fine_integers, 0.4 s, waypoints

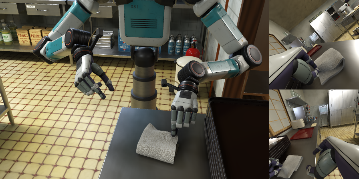R 500 -67 936, 22 74 -64, 97 -23 6, 19, tips 15 21 122, 15 74 123, 6 36 87, -9 32 79, -18 32 71. L 539 149 833, 52 -9 -85, -84 14 -53, 0, tips 15 -40 120, 17 -56 121, 6 -34 82, -8 -31 74, -17 -31 66. Camera 1120 110 1321, -85 -12 -51, -14 99 0
50007,-6672,93611,-19274,-15588,-9518,1949,1520,2086,12203,1504,7423,12327,613,3649,8668,-904,3164,7874,-1830,3213,7068,53927,14852,83310,-17616,20735,-5943,0,1537,-3984,12021,1681,-5565,12091,648,-3445,8226,-813,-3051,7431,-1684,-3114,6550

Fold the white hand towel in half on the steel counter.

50019,-6664,93615,-19276,-15587,-9519,1947,1505,2071,12216,1506,7473,12328,646,3659,8734,-918,3152,7806,-1761,3226,7077,53767,14897,83270,-17633,20732,-5932,29,1578,-4436,12002,1737,-5134,11982,642,-3248,7611,-801,-2889,6800,-1594,-3019,5998
